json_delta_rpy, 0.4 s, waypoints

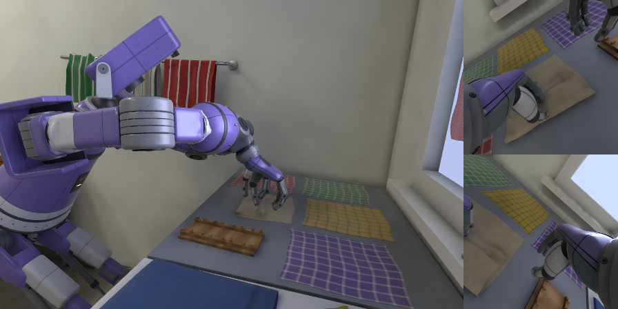R 611 -28 859, 0 0 -100, 100 2 0, 34, tips 15 22 124, 21 71 125, 4 72 125, -13 71 121. L 564 148 812, -22 -8 -97, -97 16 21, 22, tips 15 -28 124, 21 -65 126, 4 -66 125, -13 -66 122. Base. Camera 593 -818 1157, -11 97 -21, 99 12 6

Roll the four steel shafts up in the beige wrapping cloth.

{"right": {"position": {"x": 0.0, "y": 0.0, "z": 0.1}, "rotation": {"roll": 0.0, "pitch": 0.1, "yaw": -0.2}, "thumb": {"thumb_x": -0.4, "thumb_y": -0.7, "thumb_z": 0.1}, "index": {"index_x": 0.4, "index_y": 0.7, "index_z": 0.5}, "middle": {"middle_x": 0.2, "middle_y": -0.5, "middle_z": 0.4}, "ring": {"ring_x": 0.0, "ring_y": 0.1, "ring_z": 0.0}}, "left": {"position": {"x": -12.3, "y": 1.5, "z": -0.3}, "rotation": {"roll": 0.0, "pitch": 0.1, "yaw": 0.0}, "thumb": {"thumb_x": 0.1, "thumb_y": 0.2, "thumb_z": 0.5}, "index": {"index_x": -0.1, "index_y": -0.5, "index_z": -0.1}, "middle": {"middle_x": -0.1, "middle_y": -0.7, "middle_z": 0.1}, "ring": {"ring_x": 0.0, "ring_y": -0.1, "ring_z": 0.0}}, "base": {"forward": -0.1, "left": 0.0, "turn_left": 0.0}}
